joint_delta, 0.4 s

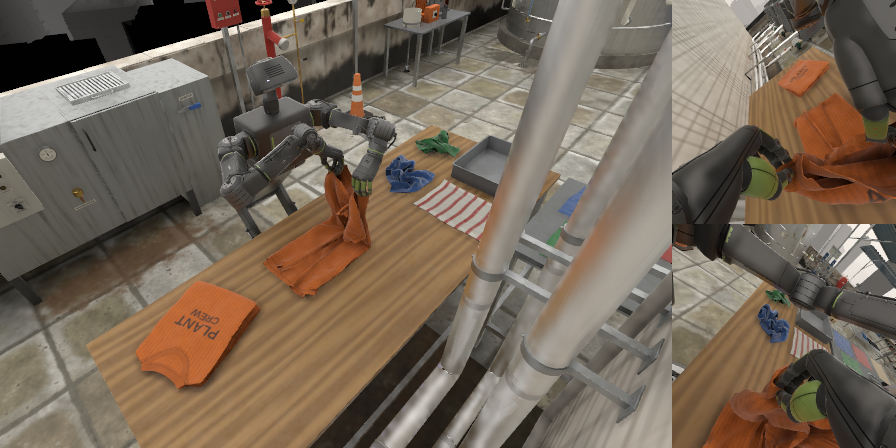R joints 95 31 -67 113 103 -75 4, 364 5 288, 0 0 -100, 15 99 0, 0, tips 16 47 121, 21 59 126, 4 55 124, -13 51 122, -27 53 109. L joints 89 15 -57 68 95 -88 -28, 534 -4 287, -1 0 -100, -14 99 0, 0, tips 16 -43 122, 22 -58 126, 4 -58 125, -13 -53 121, -27 -54 109. Torso joints 380. Base. Camera 1255 -773 1113, -55 48 -68, 69 72 -4

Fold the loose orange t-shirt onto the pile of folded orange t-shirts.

R507446488477478508522500t503521489i499482493m500494497r500500500l500500500 L487549515539507486502500t503476488i498516493m500507496r500500501l500499500 B502478490
